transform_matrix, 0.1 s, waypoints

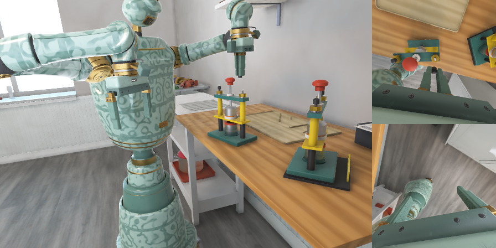R 326 -335 1080, 1 0 -100, 0 -100 0, 110. L 479 83 1162, 0 1 -100, 78 -62 0, 14. Base. Camera 811 -784 1241, -54 79 -28, 83 55 -7
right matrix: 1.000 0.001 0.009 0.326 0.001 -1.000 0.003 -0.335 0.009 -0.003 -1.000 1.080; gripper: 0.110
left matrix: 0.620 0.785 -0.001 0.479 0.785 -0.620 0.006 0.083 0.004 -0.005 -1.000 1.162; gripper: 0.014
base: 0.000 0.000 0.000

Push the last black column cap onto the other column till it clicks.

right matrix: 1.000 0.000 -0.001 0.326 0.000 -1.000 0.000 -0.335 -0.001 0.000 -1.000 1.080
left matrix: 0.626 0.780 0.000 0.480 0.780 -0.626 -0.007 0.082 -0.005 0.004 -1.000 1.131; gripper: 0.000
